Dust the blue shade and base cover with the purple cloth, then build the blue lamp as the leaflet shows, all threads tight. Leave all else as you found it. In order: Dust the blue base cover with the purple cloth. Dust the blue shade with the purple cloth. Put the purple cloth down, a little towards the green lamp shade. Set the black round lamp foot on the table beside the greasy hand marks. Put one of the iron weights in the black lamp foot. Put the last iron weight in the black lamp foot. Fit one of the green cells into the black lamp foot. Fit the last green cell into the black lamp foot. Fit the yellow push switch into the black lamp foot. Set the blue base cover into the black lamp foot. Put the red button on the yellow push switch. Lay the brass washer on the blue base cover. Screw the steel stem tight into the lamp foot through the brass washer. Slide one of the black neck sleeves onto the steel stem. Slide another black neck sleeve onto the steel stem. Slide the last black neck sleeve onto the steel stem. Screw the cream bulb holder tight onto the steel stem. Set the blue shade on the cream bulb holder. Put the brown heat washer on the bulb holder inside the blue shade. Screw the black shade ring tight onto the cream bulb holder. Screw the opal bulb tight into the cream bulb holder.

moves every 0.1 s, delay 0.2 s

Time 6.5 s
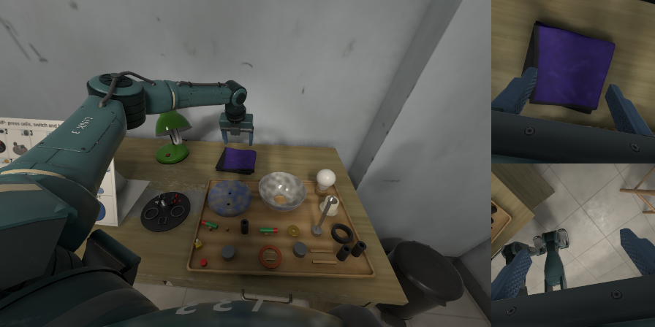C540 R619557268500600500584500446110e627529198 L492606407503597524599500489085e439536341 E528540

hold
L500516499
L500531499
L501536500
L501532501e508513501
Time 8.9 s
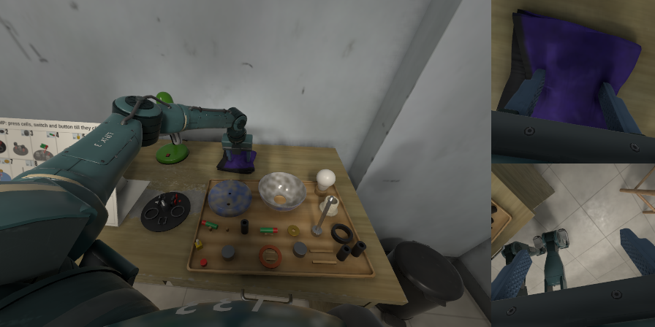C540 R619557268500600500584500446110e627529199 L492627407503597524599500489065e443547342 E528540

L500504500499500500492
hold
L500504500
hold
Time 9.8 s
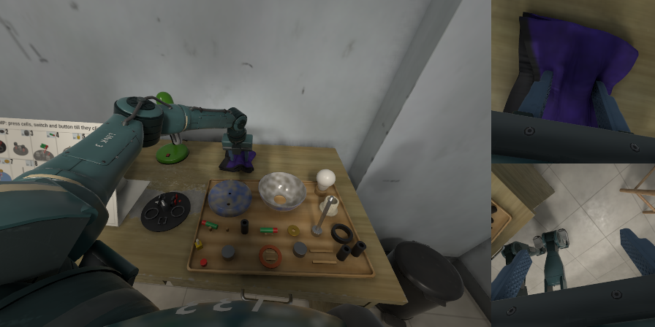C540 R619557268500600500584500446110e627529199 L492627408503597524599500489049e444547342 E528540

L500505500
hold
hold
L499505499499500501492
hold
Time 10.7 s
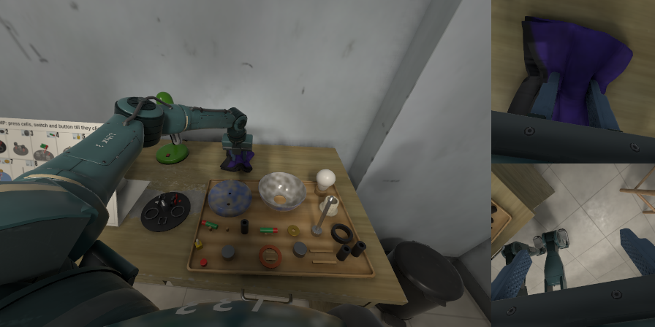C540 R619557268500600500584500446110e627529199 L492627408503597524599500489033e444547342 E528540

L500505499499500500500
hold
L500506499499500500490
L499505499500500500490
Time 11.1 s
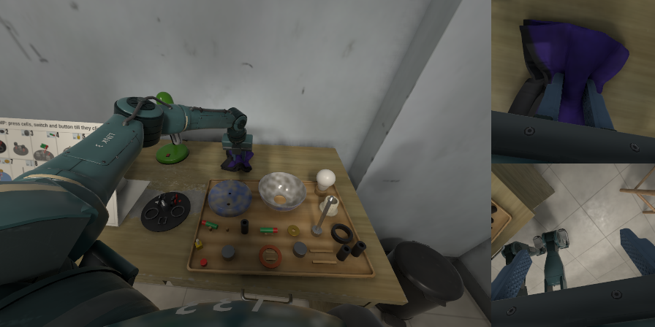C540 R619557268500600500584500446110e627529199 L492627408503597524599500489025e444547342 E528540

L500505499500500500491
hold
hold
hold
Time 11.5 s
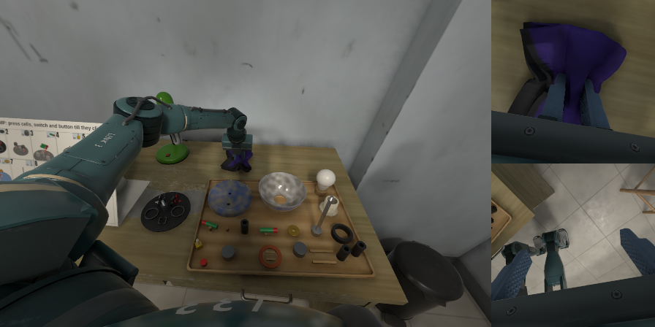C540 R619557268500600500584500446110e627529199 L492627408503597525599499489017e444547342 E528540

L499506499499500501492
L499506499499500501492
L500505499
hold
hold
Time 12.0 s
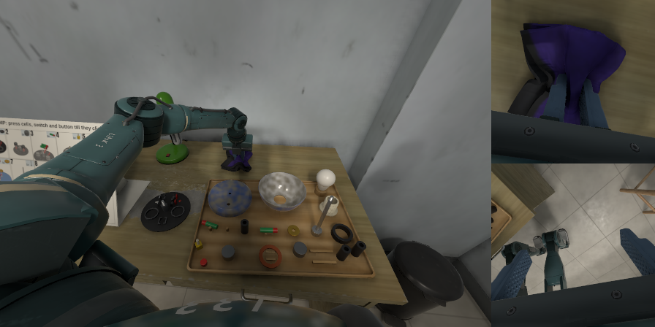C540 R619557268500600500584500446110e627529199 L492627408503597524599500489016e444547342 E528540

hold
L500489500
L499475499
L499461499
L499451499
L500447496499501500500e490473497
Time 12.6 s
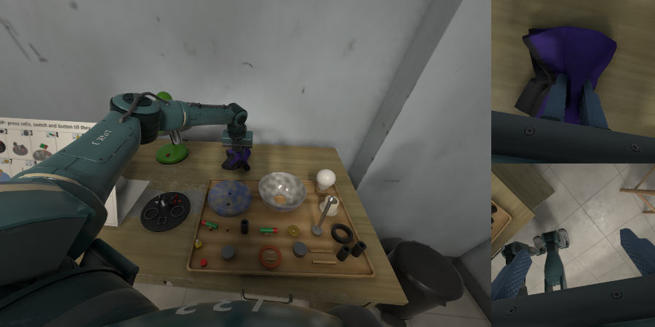C540 R619557268500600500584500446110e627529198 L492622408503597524599500489016e442544341 E528540

L499451489498501500500e488473496
L496469472496501501500
L494487456494502501500
L493502448492503501500
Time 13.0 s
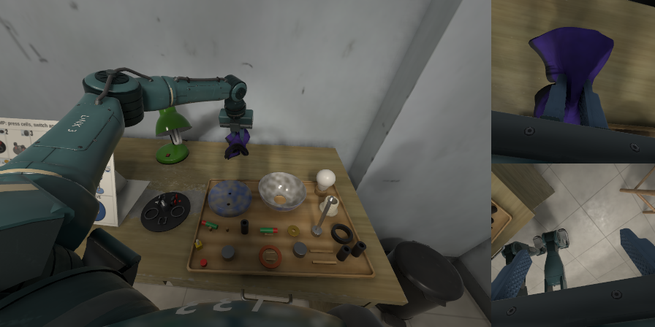C540 R619557268500600500584500446110e627529199 L492600405503597523599500488016e437534340 E528540

L493510446492503502500e475499492
L493512446492503502500e478499492
L493512445492503501500e479501492
L493512446492504501500e480504492
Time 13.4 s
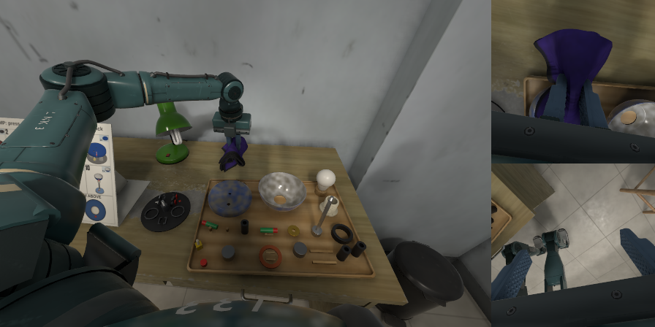C540 R619557268500600500584500446110e627529198 L489598384502599513599501484016e425531337 E528540

L494513451492504501500e486504494
L496517466494502501500
L498518483497501500500
L499512494
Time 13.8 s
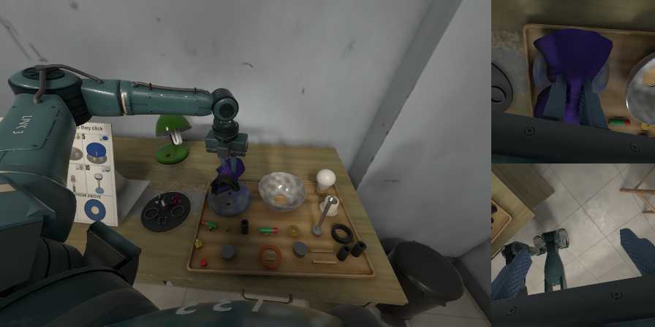C540 R619557268500600500584500446110e627529199 L486603361500600502598500480016e417532333 E528540

hold
hold
hold
hold
L501503500
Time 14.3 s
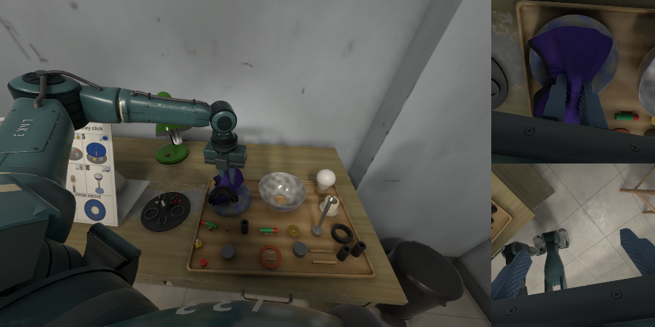C540 R619557268500600500584500446110e627529199 L485608356500600500598500480016e416534333 E528540

L501514500
L501525502
L499524508500501500500
L496517512
L488509503
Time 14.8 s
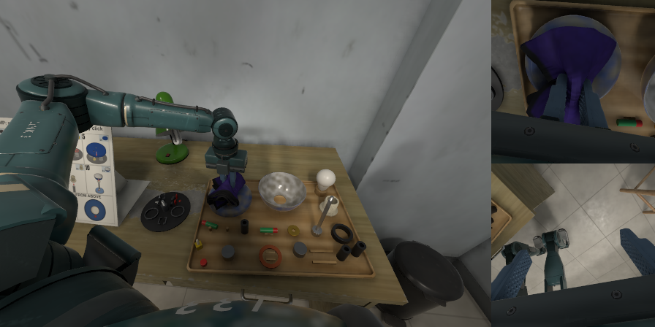C540 R619557268500600500584500446110e627529199 L485613357500600499598500480016e417536334 E528540

L482503490
L488502479
L501503474
L514503479
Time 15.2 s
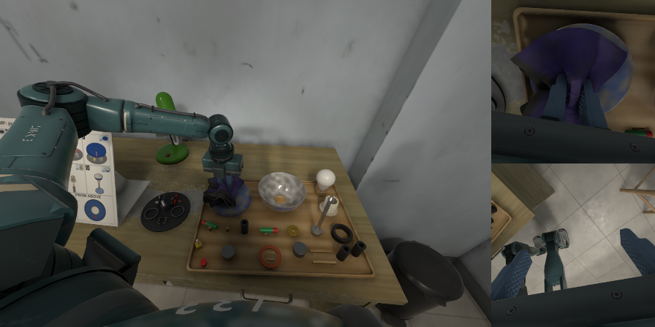C540 R619557268500600500584500446110e627529199 L481617358501600500598499479016e414538333 E528540

L522502488
L522502502
L518502515
L511502524
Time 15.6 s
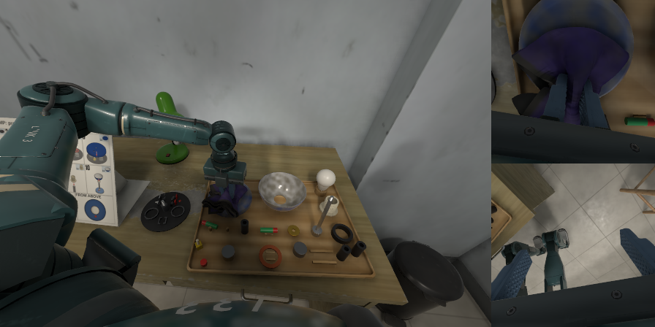C540 R619557268500600500584500446110e627529199 L486617350500600500598500479016e416538334 E528540

L503502527
L494502526
L486502521
L477503510
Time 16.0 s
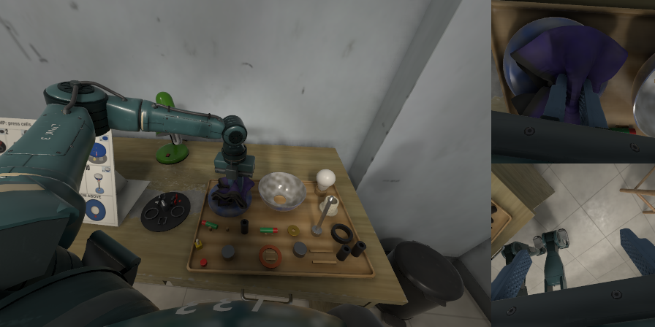C540 R619557268500600500584500446110e627529199 L491617359500600499598500479016e423539337 E528540

L473503498
L476503486
L482503478
L493503473
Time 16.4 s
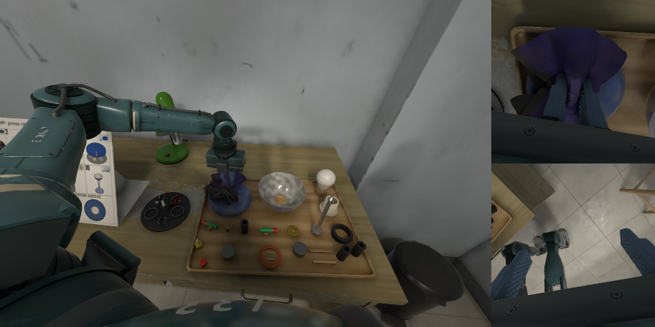C540 R619557268500600500584500446110e627529199 L483617363501600500598499479016e417539334 E528540

L504503472
L515503476
L522503484
L525503496
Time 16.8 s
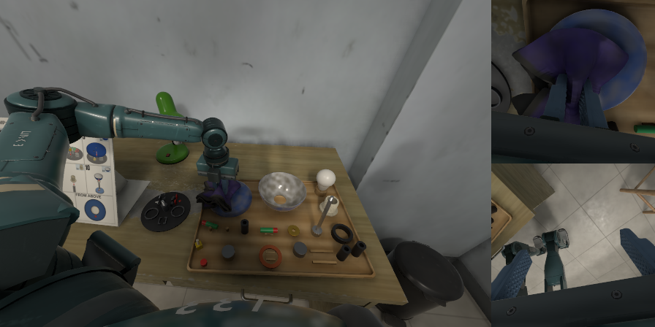C540 R619557268500600500584500446110e627529199 L480617353500600500598500479016e411540331 E528540

L523502508
L515502519
L506503526
L498502528
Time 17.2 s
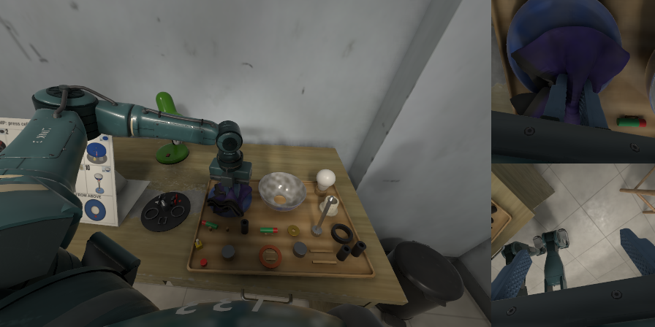C540 R619557268500600500584500446110e627529199 L489617351500600500598500479016e419540335 E528540

L491502526
L482503517
L474503505
L473503492
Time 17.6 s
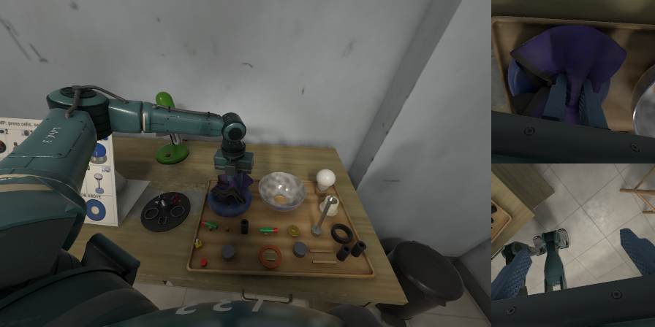C540 R619557268500600500584500446110e627529199 L489617362500600499598500479016e422541337 E528540

L478503482
L488503475
L498503473
L510503476
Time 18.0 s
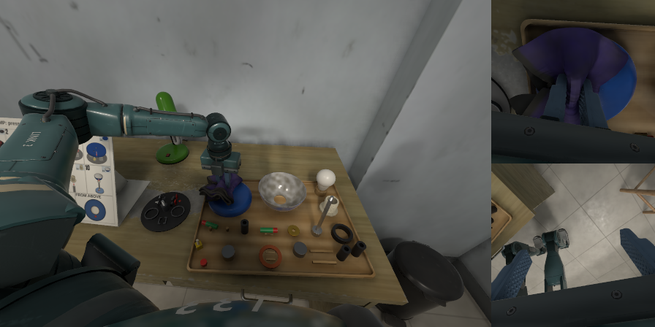C540 R619557268500600500584500446110e627529199 L480617360501600500598499479016e413541332 E528540

L520503483
L525503494
L525503505
L516502517
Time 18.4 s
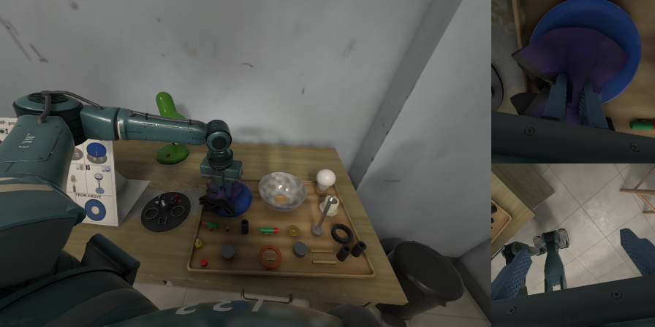C540 R619557268500600500584500446110e627529199 L483617351500600500598500479016e413541333 E528540

L505502524
L490503520
L480502512
L479503498
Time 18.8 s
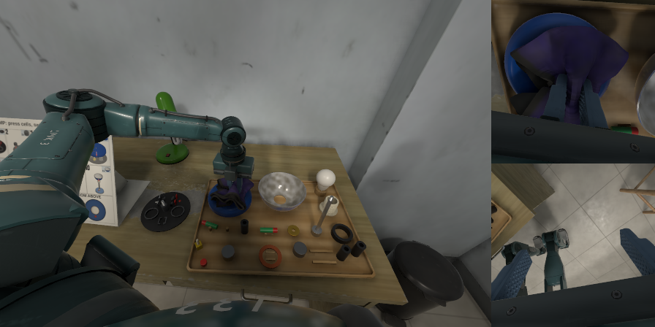C540 R619557268500600500584500446110e627529199 L490617357500600499598500479016e421542336 E528540

L485503487
L491503489
L496503495
hold
